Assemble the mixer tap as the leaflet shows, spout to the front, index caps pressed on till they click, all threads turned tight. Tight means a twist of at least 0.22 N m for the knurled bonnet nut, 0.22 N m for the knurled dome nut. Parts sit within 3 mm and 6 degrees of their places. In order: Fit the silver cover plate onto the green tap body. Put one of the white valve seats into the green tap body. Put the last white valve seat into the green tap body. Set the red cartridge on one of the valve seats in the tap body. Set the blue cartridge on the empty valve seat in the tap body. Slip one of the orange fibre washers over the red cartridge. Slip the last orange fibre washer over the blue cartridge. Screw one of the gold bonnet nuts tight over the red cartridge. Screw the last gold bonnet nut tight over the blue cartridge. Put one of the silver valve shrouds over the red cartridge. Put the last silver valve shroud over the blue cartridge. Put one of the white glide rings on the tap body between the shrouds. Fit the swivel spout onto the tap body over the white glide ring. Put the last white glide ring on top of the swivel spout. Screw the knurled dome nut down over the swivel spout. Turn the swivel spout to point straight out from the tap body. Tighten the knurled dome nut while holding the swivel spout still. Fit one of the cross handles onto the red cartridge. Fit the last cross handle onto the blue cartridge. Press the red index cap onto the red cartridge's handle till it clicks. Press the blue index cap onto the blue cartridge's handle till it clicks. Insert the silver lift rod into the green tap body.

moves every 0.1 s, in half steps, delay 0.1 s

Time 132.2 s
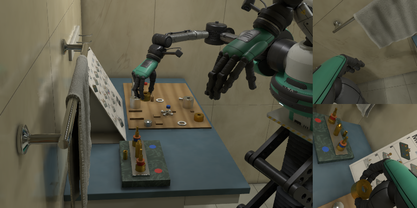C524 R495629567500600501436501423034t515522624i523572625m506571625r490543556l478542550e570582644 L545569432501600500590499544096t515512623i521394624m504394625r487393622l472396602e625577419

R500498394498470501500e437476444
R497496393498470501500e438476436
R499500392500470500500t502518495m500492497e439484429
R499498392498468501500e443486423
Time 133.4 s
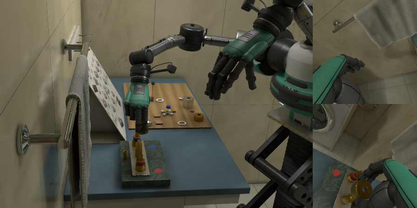C524 R494629498500600500499500400034t515522624i524572625m506571625r490543556l478542550e538577592 L544569432501600500590499544096t515512623i521394624m504394625r487393622l472396602e625577419

R501508437498482501500t502522494i499488497e500512422
R500514467499490503500
R500514491
hold
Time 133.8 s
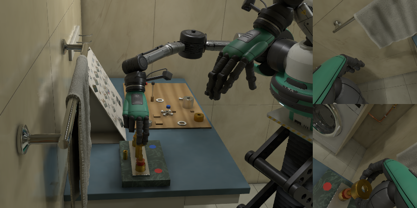C524 R494631484500600500513500401034t515522624i524572625m506571625r490543556l478542550e537579575 L545569432501600500590499544096t515512623i521394624m504394625r487393622l472396602e625577419

hold
R500498500t502521495i498489498
R500500500
R502508499
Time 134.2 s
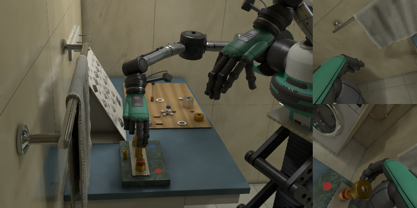C524 R494632484500600500513500401034t515522624i524572625m506571625r490543556l478542550e537580575 L545569432501600500590499544096t515512623i521394624m504394625r487393622l472396602e625577419

R504516500
R504520500t502519495
R503522501t502518496i499490498m500492498
R500524500
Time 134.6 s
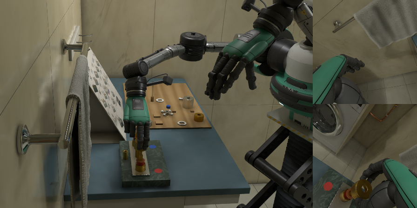C524 R494635484500600500513500401034t515522624i523572625m506571625r490543556l478542550e537581575 L545569432501600500590499544096t515512623i521394624m504394625r487393622l472396602e625577419

R500526500
R502530499t502517496
R503530501
R500530500
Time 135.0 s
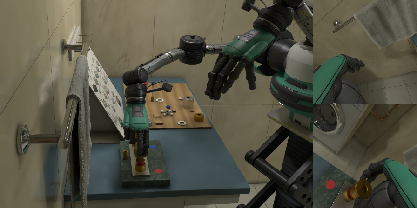C524 R494641484500600500513501401034t515522624i524572626m506571625r490543556l478542550e537584575 L545569432501600500590499544096t515512623i521394624m504394625r487393622l472396602e625577419

R500530500t501517496i499491498m500493498
R500530500e501510497
R501526502e499508498
R501514502e500506500
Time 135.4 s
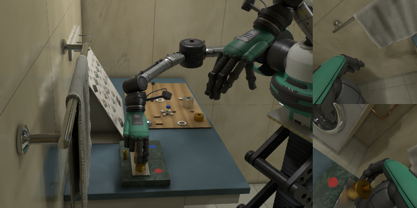C524 R494647484500600500513500401034t515522624i524572625m506571625r490543556l478542550e538587574 L545569432501600500590499544096t515512623i521394624m504394625r487393622l472396602e625577419

Re500502500
hold
hold
hold
R500500500500504500500t501516497
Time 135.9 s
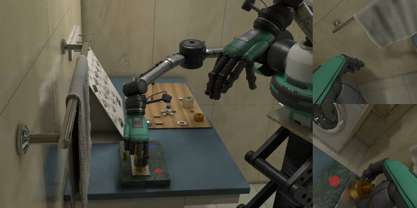C524 R494649484500600500513500401034t515522624i524572625m506571625r490543556l478542550e538588574 L545569432501600500590499544096t515512623i521394624m504394625r487393622l472396602e625577419

R500500500500524500500t501515497m500494498
R500502500500546500500i499492498
R500502500500560500500t501515497e497450530
R501502502498568501500t501514497
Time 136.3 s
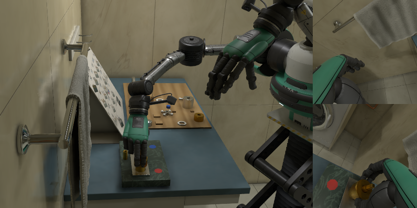C524 R494649484500600500491500400034t515521624i524571625m506571625r490543556l478542550e537586577 L545569432501600500590499544096t515512623i521394624m504394625r487393622l472396602e625577419

R501502502500572500500
R501502502500572500500
R501502502500570500500e507454479
R501502502500572500500e503490483
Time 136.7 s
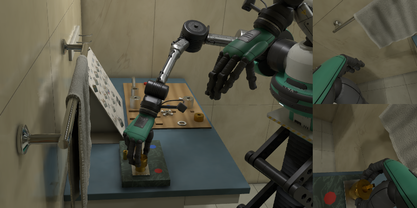C524 R494649484499600500444500417034t514522624i524572625m506571625r490543556l478542550e538572578 L545569432501600500590499544096t515512623i521394624m504394625r487393622l472396602e625577419

R500500500500586500500
R498500501500598500500t503513497
R498500501501602502500
R497500499501604502500
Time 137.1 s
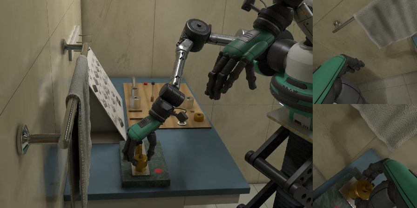C524 R494649484500600500406500465035t516522624i524572625m506571625r490543556l478542550e539570572 L545569432501600500590499544096t515512623i521394624m504394625r487393622l472396602e625577419

R497498499501604502500t500514498i499493499m500495499
R497498499501602502500
R497498499500600500500
R499498498500590500500
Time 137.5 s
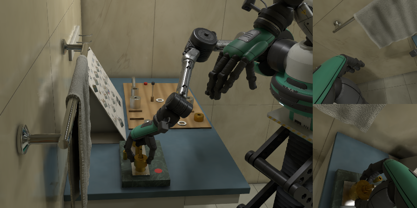C524 R494649484499600500407500537035t514520625i524570625m507570625r490543556l478542550e543575555 L545569432501600500590499544096t515512623i521394624m504394625r487393622l472396602e625577419

R500498500500556500500t504516497i499495499
hold
R498498501500504500500
hold
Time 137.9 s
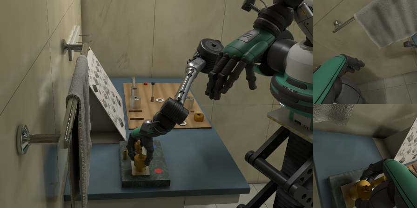C524 R495649484500600500425500566035t514521625i523571625m507571625r490543556l478542550e549581543 L545569432501600500590499544096t515512623i521394624m504394625r487393622l472396602e625577419

Rt504514497
R498500501t503510498i499496499m500497499
R498500501500498500500t501503500i500499500m500499500
R498500501500494500500t500499500i500501500m500501500
R500502500499486498500t500499500i500502500m500502500
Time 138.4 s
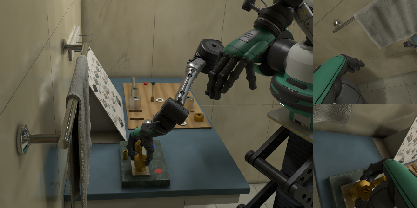C524 R495649484499600500425499566036t514520625i523571625m507571625r490543556l478542550e549581543 L545569432501600500590499544096t515512623i521394624m504394625r487393622l472396602e625577419

R500504500499470498500t500499500i500502500m500502500
R500504500501436497500t500498500i500503500m500503500
R501500502501406497500t500496500i500504500m500504500r500499502l500499501
R502498504499392498500t501498500r500498504l500499503
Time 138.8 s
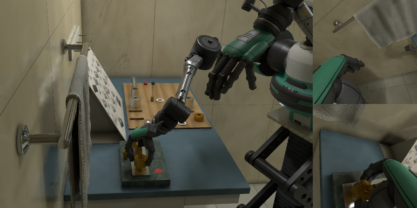C524 R494650484500600501411500545041t514518625i523574625m507574625r490543556l478542550e545578550 L545569432501600500590499544096t515512623i521394624m504394625r487393622l472396602e625577419

R504500503497388499500r500496505l501498506
R504500500499386498500t501501500r500498506l500500504e479490595
R502498499499390498500r500500504l500500502
R502498499497402499500r500501503l500500502
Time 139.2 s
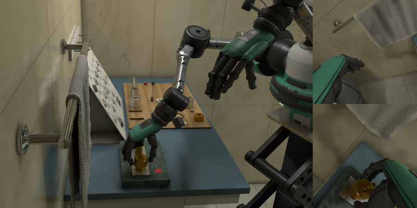C524 R495650484500600501405500469046t515516625i523577625m507577625r490540561l478540556e538575571 L545569432501600500590499544096t515512623i521394624m504394625r487393622l472396602e625577419

R500500500496414497500r500500502
R499498498496422497500r500500502
R497498499497424499500r500500502l501500502
R499498498497426499500
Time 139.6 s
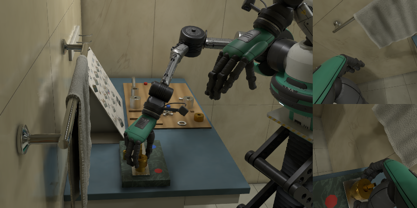C524 R495650484500600501443501418045t515516625i523577625m507577625r490540565l478540557e537578580 L545569432501600500590499544096t515512623i521394624m504394625r487393622l472396602e625577419

R497498499497430499500t500504500i500497500m500496500l501499502
R499498498497438499500t500506500i500495500m500495500
R500498500498450501500i500495500m500495500
R502500499500470500500t500502500i500498500m500499500
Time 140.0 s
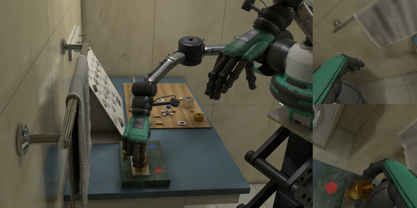C524 R494650484500600500489500401039t515519625i523574625m507573625r490540566l479539560e537588579 L545569432501600500590499544096t515512623i521394624m504394625r487393622l472396602e625577419

R500500500500492500500t500506499i500498500m500498499r500500499l500500499
R500500500500520500500t500512497i500496499m500496498r500500497l500500497
R501500502500546500500t501515497i500494499m500494498
R501498502500564500500t501514497r500500497l501500497
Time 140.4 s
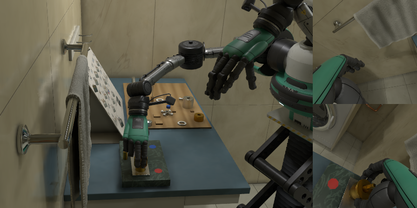C524 R494650484500600500496500400036t515521625i524572626m507572625r490540565l479539559e537589578 L545569432501600500590499544096t515512623i521394624m504394625r487393622l472396602e625577419

R500498500500572500500t502515497i499493498m499492498r500500497l501501497
R502500499500576500500i499492498r500500497
R502500499500578500500r500500497l500500498e500492496
R502498499500582500500m500493498r500500497l500500498
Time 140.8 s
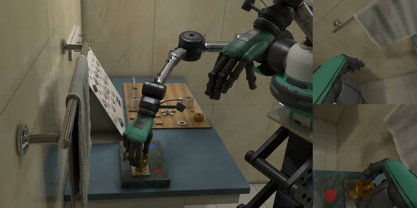C524 R494650484500600500450500414034t515522624i524572625m506571625r490540561l479540555e537581582 L545569432501600500590499544096t515512623i521394624m504394625r487393622l472396602e625577419

R500498500500590500500
R500498500501598502500r500501498l500501498
R500498500501602502500
R499498498501602502500
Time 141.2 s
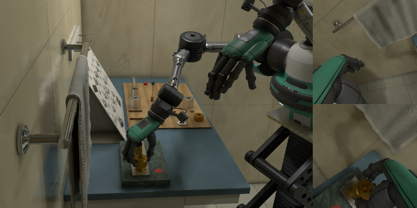C524 R494650484500600500408500460034t515522624i524572625m506571625r490540558l479540553e537582576 L545569432501600500590499544096t515512623i521394624m504394625r487393622l472396602e625577419

R497496499503602501500i498493499r499501499l500501499
R498496501503602501500e533512398
R498496501501598502500
R497494499501594502500t503516497r500501499
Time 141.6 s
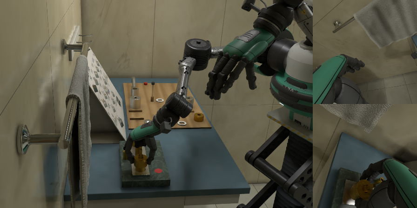C524 R494650484500600500405500530035t514521624i523571625m506571625r490542557l478541551e542585558 L545569432501600500590499544096t515512623i521394624m504394625r487393622l472396602e625577419

R500494500500570500500
R500496500500534500500
R500496500t506516497r500501499
hold
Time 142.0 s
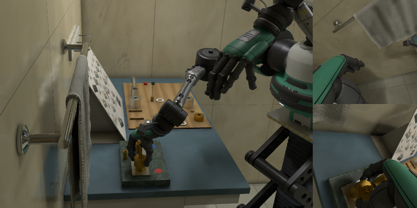C524 R494650484500600500429500571035t512521624i523571625m506571625r490542556l478541551e550589542 L545569432501600500590499544096t515512623i521394624m504394625r487393622l472396602e625577419

Ri500495499m500494498
Rt502508499i500497499m500497499
R500496500501498497500t499500500i499500500m500501500
R500496500501492497500t499499500i500501500e494504512
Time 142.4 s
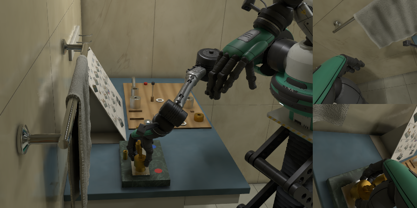C524 R494650484499600500430500571035t513521625i524571625m506571625r490543556l478541551e550589542 L545569432501600500590499544096t515512623i521394624m504394625r487393622l472396602e625577419

R501498502501482497500t500499500i500502500m500502500
R501502502499458498500t500498500i500503500m500502500
R501500502499430498500t500497500i500504500m500503500
R504502503499410498500t501496500i500504500m500503500r500498503l501498502
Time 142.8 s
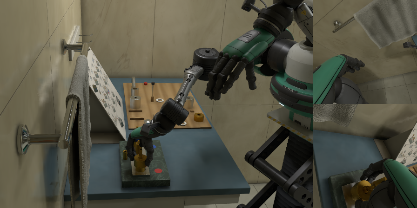C524 R494650484500600500419500559040t513518625i523573625m506574625r490543556l478541551e546589547 L545569432501600500590499544096t515512623i521394624m504394625r487393622l472396602e625577419

R504502503499404498500t502498500l500498505
R504502503499402498500t502500500m501501500r500498506l500498505
R503500501499402498500
R503500501499402498500e487496575
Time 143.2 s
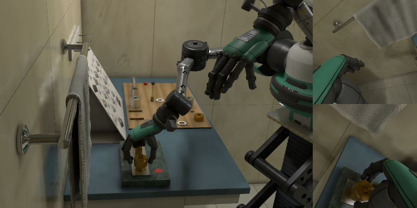C524 R494650484500600500400500497046t514516625i523577625m506577625r490541560l478539555e539587567 L545569432501600500590499544096t515512623i521394624m504394625r487393622l472396602e625577419

R503500501499402498500r500500502l501500502
R501500502499406498500r500500502
R501502502499412498500r500500502
R498500501497416499500r500500502l500500502
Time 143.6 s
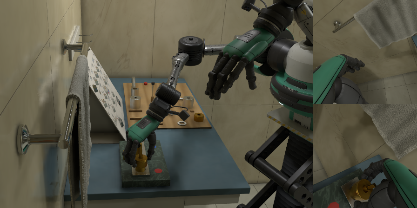C524 R495650484500600501425501434046t514516625i523577625m507577625r490540563l479539558e537587581 L545569432501600500590499544096t515512623i521394624m504394625r487393622l472396602e625577419

R498500501497416499500r500500502
R497498499499420498500t501503500i501498500m500497500
R499498498499430498500t501506500i501495500m500495500
R501498497497444499500i500495500m500495500
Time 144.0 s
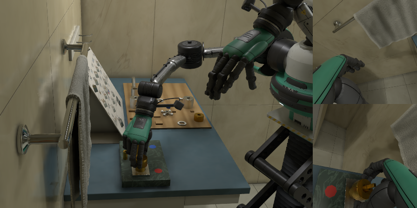C524 R494650484499600501475501403044t515517625i523577625m507576625r490540566l479539559e538592582 L545569432501600500590499544096t515512623i521394624m504394625r487393622l472396602e625577419

R500500500497464499500t500505500i500495500m500495500
Rt499503499i500499500m500499499
R500500500502516499500t499509498i499498499m500497498r500500498l500501499e498488510
R500500500502544499500t500514497i499495499m500494498r500500497l501500497
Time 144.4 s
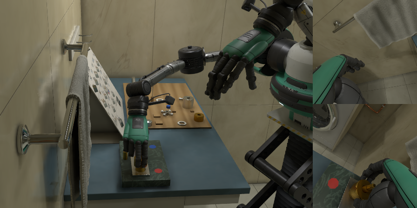C524 R494650484500600499503499400037t516520625i524572625m507572626r490540566l479539560e538595577 L545569432501600500590499544096t515512623i521394624m504394625r487393622l472396602e625577419

R501500502500564500500t500515497r500500497l501501497
R501500502498574501500t501515497i499494499m499493498r500500497
R503500501500582500500m499492498r500500497l501500498e498484514
R500500500500588500500r500500497l500500498e501506497
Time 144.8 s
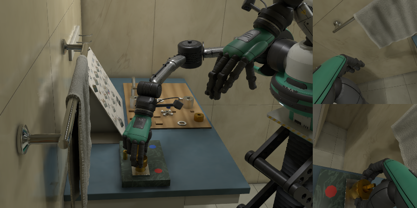C524 R495650484500600500463500407035t515522624i524571625m507572625r490540562l479540556e537590583 L545569432501600500590499544096t515512623i521394624m504394625r487393622l472396602e625577419

R499500498501592502500r500500497l500500498
R500500500501598502500
R500498500501602502500r500501497l500501498
R498498501501602502500
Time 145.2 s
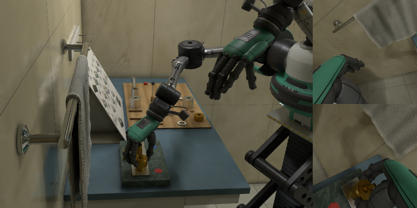C524 R495650484500600500414500448035t515522624i523571625m506572625r490540559l479540554e538590579 L545569432501600500590499544096t515512623i521394624m504394625r487393622l472396602e625577419

R497498499500602500500e515502411
R498498501500604500500r499501499l500501498
R498498501503602501500e535500392
R500496500503596501500
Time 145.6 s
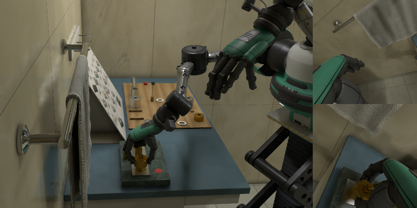C524 R494650484500600499402500519035t515521624i523570625m506571625r490541557l478541552e540592563 L545569432501600500590499544096t515512623i521394624m504394625r487393622l472396602e625577419

R499496498503588501500t503516497m500494498r500501499
R500496500502558499500
hold
R501496502500506500500
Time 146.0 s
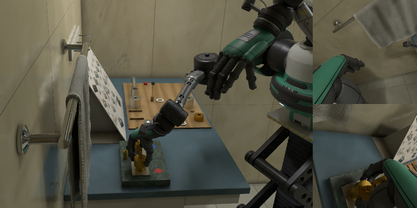C524 R494650484500600500428500570035t513521624i523570625m506572625r490542556l478542551e550593543 L545569432501600500590499544096t515512623i521394624m504394625r487393622l472396602e625577419

hold
hold
Rt504512498i500496499m500494498
R500496500501496497500t501505500i500499500m500498500
R500498500501488497500t500499500i500501500m500501500
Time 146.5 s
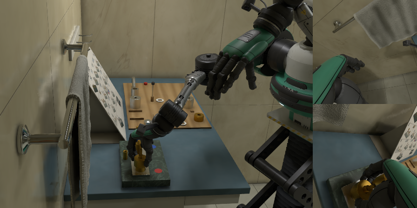C524 R494650484499600500430499571035t514521624i523570625m506572625r490543556l478542551e550593542 L545569432501600500590499544096t515512623i521394624m504394625r487393622l472396602e625577419

R500498500499474498500t500499500e478492533
R501500502499446498500t500499500i500502500m500502500
R504500503501420497500t500498500i500503500m500503500
R504502505501406497500t500497500i500504500m500504500e456490603
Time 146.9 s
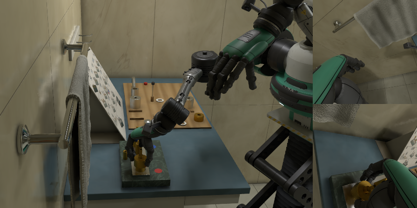C524 R494650483500600500417500555039t514519625i523572625m506573625r490543556l478542551e546591550 L545569432501600500590499544096t515512623i521394624m504394625r487393622l472396602e625577419

R504502503499402498500
R503502501499402498500i500502500r500498503l500499501
R503500501499402498500r500498506l500498505e483494584
R503500501499402498500t501500500r500499505l500499504
